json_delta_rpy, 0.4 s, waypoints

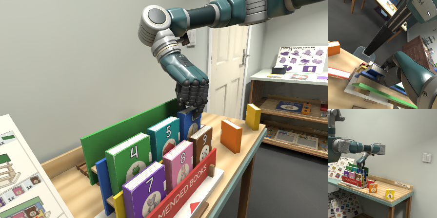R 431 -24 212, 2 3 -100, -100 8 -2, 9, tips 15 29 124, 16 62 126, 6 44 63, -10 43 56, -22 42 51. Base. Camera 219 344 373, 59 -74 -34, -79 -61 -5

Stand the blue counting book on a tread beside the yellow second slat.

{"arm": {"position": {"x": 0.0, "y": -0.6, "z": -0.3}, "rotation": {"roll": 0.1, "pitch": 0.1, "yaw": 0.5}, "grip": 0.14, "thumb": {"thumb_x": -0.1, "thumb_y": -3.4, "thumb_z": -0.1}, "index": {"index_x": -0.2, "index_y": 1.8, "index_z": 0.0}, "middle": {"middle_x": -0.1, "middle_y": 0.0, "middle_z": -0.1}, "ring": {"ring_x": -0.1, "ring_y": 0.2, "ring_z": -0.1}, "little": {"little_x": 0.7, "little_y": -0.8, "little_z": 0.7}}, "base": {"forward": 0.0, "left": 0.1, "turn_left": 0.0}}
